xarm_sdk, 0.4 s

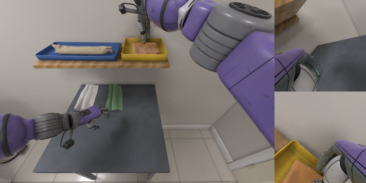R 745 -34 370, 12 -13 -99, 99 0 12, 21, tips 15 29 124, 21 65 125, 4 64 125, -12 65 122. L 433 172 88, 19 -17 -97, -74 62 -26, 51, tips 15 -14 124, 21 -79 125, 4 -79 125, -12 -80 122. Base. Head 0 45. Camera 166 0 561, 71 0 -70, 0 -100 0
right.set_servo_cartesian([745.3, -33.8, 369.9, 173.3, 7.2, 89.4])
right.set_gripper_position(182)
right.move_thumb(15.0, 29.0, 124.4)
right.move_index(21.4, 64.8, 125.2)
right.move_middle(4.0, 64.5, 125.2)
right.move_ring(-12.4, 64.7, 121.8)
left.set_servo_cartesian([433.0, 171.6, 88.2, -165.1, -0.1, -130.1])
left.set_gripper_position(448)
left.move_thumb(14.9, -13.6, 124.0)
left.move_index(20.8, -79.0, 125.1)
left.move_middle(4.2, -79.5, 125.3)
left.move_ring(-12.4, -79.8, 122.0)
base.move(0.0, 0.0, 0.0)
head.move(0.0, 44.7)

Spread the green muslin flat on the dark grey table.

right.set_servo_cartesian([739.5, -34.7, 398.7, 169.4, 2.5, 89.6])
right.move_thumb(15.0, 28.8, 124.4)
right.move_index(21.4, 64.6, 125.1)
right.move_middle(3.9, 65.3, 125.2)
right.move_ring(-12.9, 65.0, 121.8)
left.set_servo_cartesian([432.7, 171.6, 88.1, -165.1, -0.1, -130.1])
left.set_gripper_position(449)
left.move_thumb(15.0, -13.8, 124.0)
left.move_index(20.9, -79.1, 125.1)
left.move_middle(4.1, -79.0, 125.3)
left.move_ring(-12.5, -79.6, 121.9)
base.move(-0.1, 0.1, 0.0)
